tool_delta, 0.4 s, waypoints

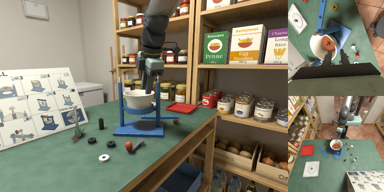R 7 99 556, -13 94 30, 38 33 -86, 27. Base. Camera 292, 0 22 97, 100 2 0

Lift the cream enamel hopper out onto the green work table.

R500500541 B500500500
